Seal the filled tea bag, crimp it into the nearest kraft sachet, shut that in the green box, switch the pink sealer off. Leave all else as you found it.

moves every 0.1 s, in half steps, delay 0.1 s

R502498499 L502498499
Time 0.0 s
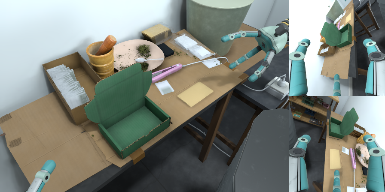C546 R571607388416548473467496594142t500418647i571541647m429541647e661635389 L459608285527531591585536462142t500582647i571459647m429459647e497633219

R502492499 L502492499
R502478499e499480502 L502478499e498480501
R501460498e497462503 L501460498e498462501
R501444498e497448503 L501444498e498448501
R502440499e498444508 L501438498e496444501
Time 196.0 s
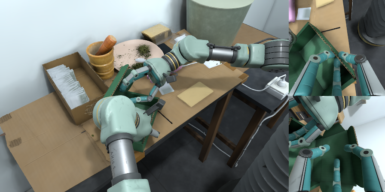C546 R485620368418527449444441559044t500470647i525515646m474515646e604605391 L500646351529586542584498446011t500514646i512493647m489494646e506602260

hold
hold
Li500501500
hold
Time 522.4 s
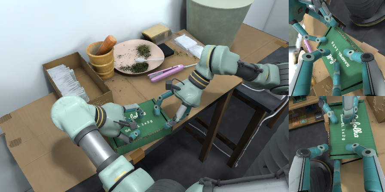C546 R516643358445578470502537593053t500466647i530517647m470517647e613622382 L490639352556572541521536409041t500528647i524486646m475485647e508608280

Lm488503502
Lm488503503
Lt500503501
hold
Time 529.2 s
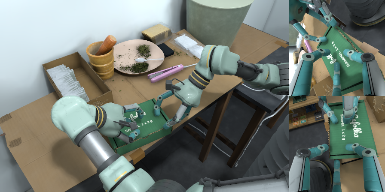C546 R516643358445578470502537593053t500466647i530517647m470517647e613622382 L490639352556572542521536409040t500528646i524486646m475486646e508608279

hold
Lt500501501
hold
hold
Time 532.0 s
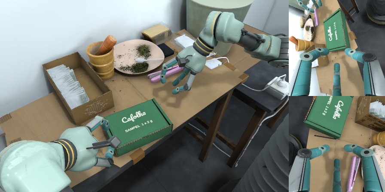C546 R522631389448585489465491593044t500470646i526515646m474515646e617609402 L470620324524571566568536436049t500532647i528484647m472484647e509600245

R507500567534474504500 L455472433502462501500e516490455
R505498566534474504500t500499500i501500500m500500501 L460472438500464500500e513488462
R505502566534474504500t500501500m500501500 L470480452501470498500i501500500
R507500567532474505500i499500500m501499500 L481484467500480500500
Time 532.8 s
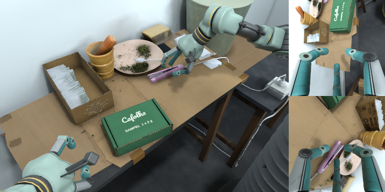C546 R523632413444583506440454565043t500470647i525515646m475514646e623606409 L457614307501571571585536462051t500533647i529483647m471483647e514598233

R507500567532474505500
R507498567534474506500t500501500
R507500567534474506500t500504499i495497499m505497499
R507500562532476505500t500501500i499499500m500499500
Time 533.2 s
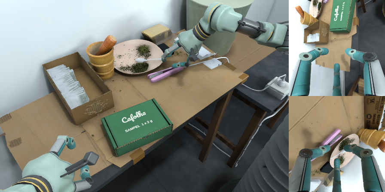C546 R524633426440579513432441544042t500471647i525515646m475515646e627604413 L457614307501571571585536462051t500533647i529483647m471483647e514598233

R505500554526480504500
R505498539520484502500m498501501
R504496522t500499500
hold
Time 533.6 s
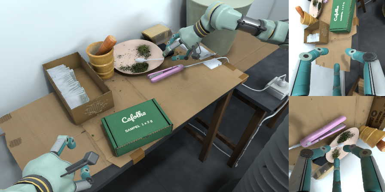C546 R524633436436575518429434524039t500473647i524514646m476513646e630603415 L457614307501571570585536462051t500533647i529483647m471483647e514598233

hold
hold
hold
hold
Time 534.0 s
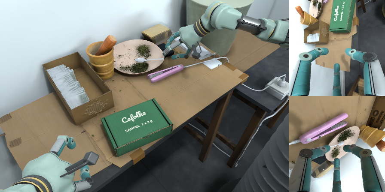C546 R524633437436575519428433521040t500472646i524514646m475514647e630603416 L457614307501571570585536462051t500533647i529483647m471483647e514598233

R503498497
hold
hold
hold
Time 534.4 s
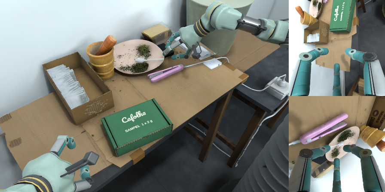C546 R524633437436575519428433521040t500472646i524514646m475514647e630603416 L457614307501571570585536462051t500533647i529483647m471483647e514598233

hold
hold
hold
hold
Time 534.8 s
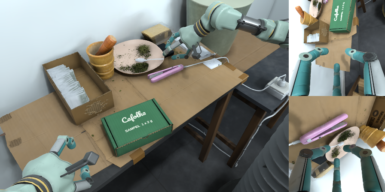C546 R524633437436575519428433521040t500472646i524514646m475514647e630603415 L457614307501571570585536462051t500533647i529483647m471483647e514598233

hold
hold
hold
hold
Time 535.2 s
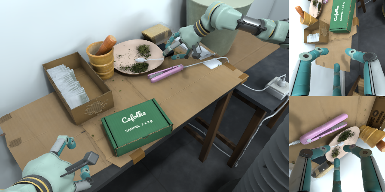C546 R524633437436575519428433521040t500472646i524514646m475514647e630603415 L457614307501571570585536462051t500533647i529483647m471483647e514598233

hold
hold
hold
hold
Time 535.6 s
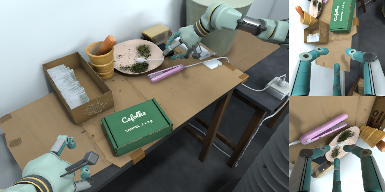C546 R524633437436575519428433521040t500472646i524514646m475514647e630603416 L457614307501571570585536462051t500533647i529483647m471483647e514598233

hold
hold
hold
hold
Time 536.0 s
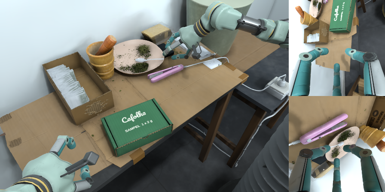C546 R524633437436575519428433521040t500472646i524514646m475514647e630603416 L457614307501571570585536462051t500533647i529483647m471483647e514598233

hold
hold
hold
hold
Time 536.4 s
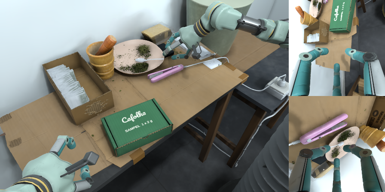C546 R524633437436575519428433521040t500472646i524514646m475514647e630603415 L457614307501571570585536462051t500533647i529483647m471483647e514598233

hold
hold
hold
hold
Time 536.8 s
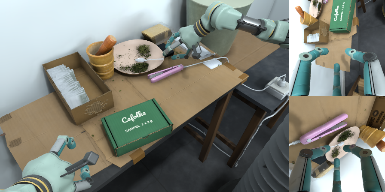C546 R524633437436575519428433521040t500472646i524514646m475514647e630603415 L457614307501571570585536462051t500533647i529483647m471483647e514598233

hold
hold
hold
hold
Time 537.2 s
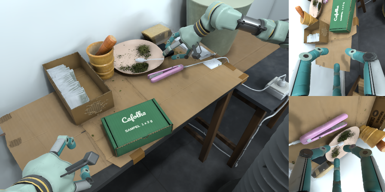C546 R524633437436575519428433521040t500472646i524514646m475514647e630603415 L457614307501571570585536462051t500533647i529483647m471483647e514598233

hold
hold
hold
hold
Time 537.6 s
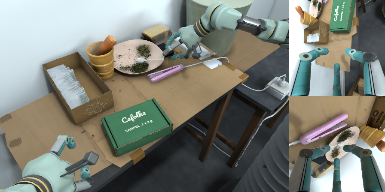C546 R524633437436575519428433521040t500472646i524514646m475514647e630603415 L457614307501571570585536462051t500533647i529483647m471483647e514598233

hold
hold
hold
hold
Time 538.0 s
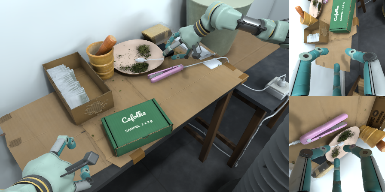C546 R524633437436575519428433521040t500472646i524514646m475514647e630603415 L457614307501571570585536462051t500533647i529483647m471483647e514598233

hold
hold
hold
hold
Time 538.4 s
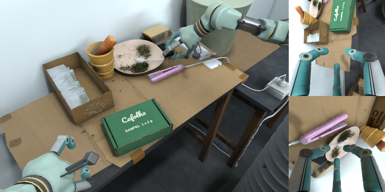C546 R524633437436575519428433521040t500472646i524514646m475514647e630603415 L457614307501571570585536462051t500533647i529483647m471483647e514598233

hold
hold
hold
hold
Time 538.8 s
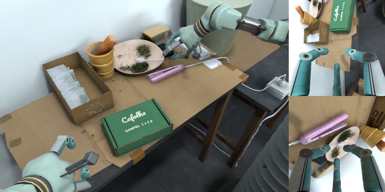C546 R524633437436575519428433521040t500472646i524514646m475514647e630603415 L457614307501571570585536462051t500533647i529483647m471483647e514598233

hold
hold
hold
hold
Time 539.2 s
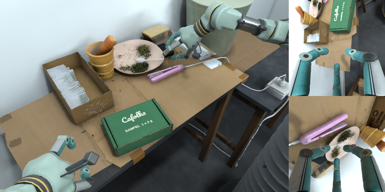C546 R524633437436575519428433521040t500472646i524514646m475514647e630603415 L457614307501571570585536462051t500533647i529483647m471483647e514598233

hold
hold
hold
hold
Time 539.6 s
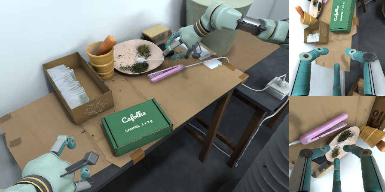C546 R524633437436575519428433521040t500472646i524514646m475514647e630603415 L457614307501571570585536462051t500533647i529483647m471483647e514598233

hold
hold
hold
hold
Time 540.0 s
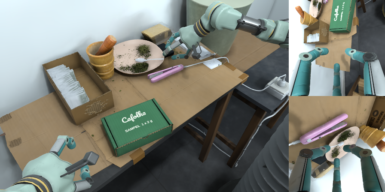C546 R524633437436575519428433521040t500472646i524514646m475514647e630603415 L457614307501571570585536462051t500533647i529483647m471483647e514598233

hold
hold
hold
hold
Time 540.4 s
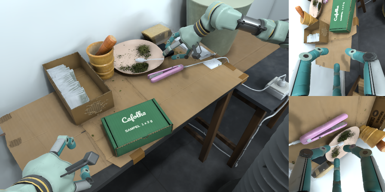C546 R524633437436575519428433521040t500472646i524514646m475514647e630603415 L457614307501571570585536462051t500533647i529483647m471483647e514598233

hold
hold
hold
hold
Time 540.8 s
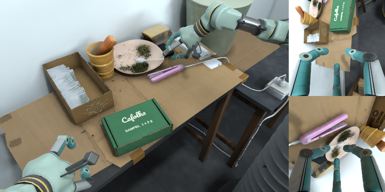C546 R524633437436575519428433521040t500472646i524514646m475514647e630603415 L457614307501571570585536462051t500533647i529483647m471483647e514598233

hold
hold
hold
hold
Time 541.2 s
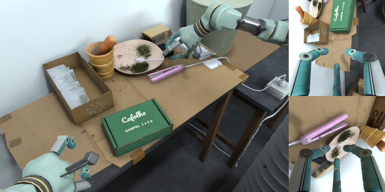C546 R524633437436575519428433521040t500472646i524514646m475514647e630603415 L457614307501571570585536462051t500533647i529483647m471483647e514598233

hold
hold
hold
hold
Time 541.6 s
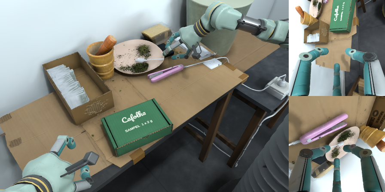C546 R524633437436575519428433521040t500472646i524514646m475514647e630603415 L457614307501571570585536462051t500533647i529483647m471483647e514598233

hold
hold
hold
hold
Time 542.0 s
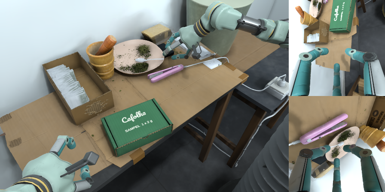C546 R524633437436575519428433521040t500472646i524514646m475514647e630603415 L457614307501571570585536462051t500533647i529483647m471483647e514598233

hold
R504498499
R505504497
R505512497
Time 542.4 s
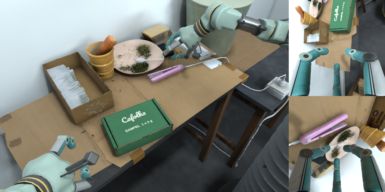C546 R524633437436575519428433521040t500472646i524514646m475514647e630603415 L457614307501571570585536462051t500533647i529483647m471483647e514598233

R506522495
R506530493
R504530493
R504522493
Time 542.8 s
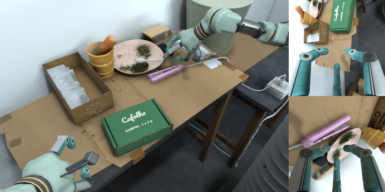C546 R525637436436575519428434521040t500472646i524514646m475514647e631605415 L457614307501571570585536462051t500533647i529483647m471483647e514598233

R503510497
hold
hold
hold
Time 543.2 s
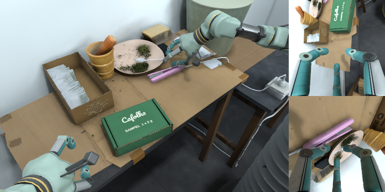C546 R525640436436575519428433521040t500472646i524514646m475514647e631607414 L457614307501571570585536462051t500533647i529483647m471483647e514598233

hold
hold
hold
R504496501
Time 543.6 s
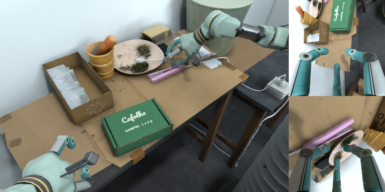C546 R525640436436575519428433521040t500472646i524514646m475514647e631607414 L457614307501571570585536462051t500533647i529483647m471483647e514598233

hold
hold
hold
hold
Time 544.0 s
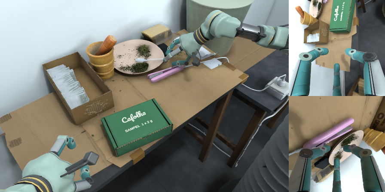C546 R525640436436575519428433521040t500472646i524514646m475514647e631607414 L457614307501571570585536462051t500533647i529483647m471483647e514598233

hold
hold
R502498499
R502502499
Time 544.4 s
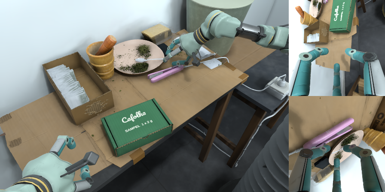C546 R525640436436575519428433521040t500472646i524514646m475514647e631607414 L457614307501571570585536462051t500533647i529483647m471483647e514598233

R502506499
R502508499
R502510499
R502510499
